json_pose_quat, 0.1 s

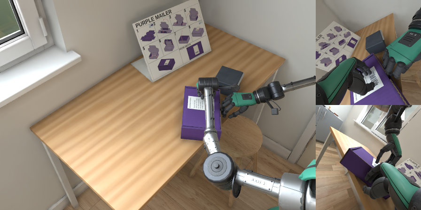R 545 -60 37, 28 32 -91, 60 68 42, 17, tips 15 32 124, 21 62 126, 4 64 126, -12 63 122, -28 65 109. L 625 -13 96, -3 -3 -100, -63 77 0, 26, tips 15 -27 125, 21 -66 125, 4 -71 128, -12 -67 121, -27 -69 109. Base. Camera 122 747 1014, 50 -46 -73, -67 -74 0
{"right": {"position": [0.545, -0.060, 0.037], "rotation": [0.078, 0.345, 0.913, 0.203], "gripper": 0.017, "thumb": [0.015, 0.032, 0.124], "index": [0.021, 0.062, 0.126], "middle": [0.004, 0.064, 0.126], "ring": [-0.012, 0.063, 0.122], "little": [-0.028, 0.065, 0.109]}, "left": {"position": [0.625, -0.013, 0.096], "rotation": [0.020, 0.336, -0.942, 0.009], "gripper": 0.026, "thumb": [0.015, -0.027, 0.125], "index": [0.021, -0.066, 0.125], "middle": [0.004, -0.071, 0.128], "ring": [-0.012, -0.067, 0.121], "little": [-0.027, -0.069, 0.109]}, "base": [0.000, 0.000, 0.000]}

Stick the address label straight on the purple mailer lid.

{"right": {"rotation": [0.078, 0.345, 0.913, 0.202], "gripper": 0.016, "thumb": [0.015, 0.031, 0.125], "index": [0.021, 0.063, 0.126], "middle": [0.004, 0.063, 0.126]}, "left": {"position": [0.641, -0.001, 0.092], "rotation": [0.019, 0.336, -0.942, 0.009], "gripper": 0.025, "middle": [0.004, -0.067, 0.126]}}
